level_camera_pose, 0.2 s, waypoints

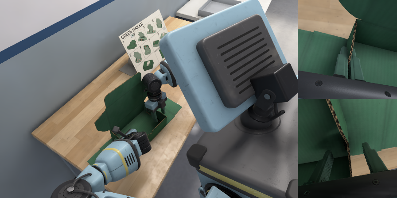R 52 792 582, 20 97 -16, 63 0 78, 56. L -149 799 447, -55 70 46, 63 0 77, 2. Base. Camera 834, 0 75 66, 100 0 0
R513698396520597484563500578056 L463700362445570546563500577002 B500500500

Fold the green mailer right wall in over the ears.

R511691398508599491564501576056 L462701362444570546563500578000
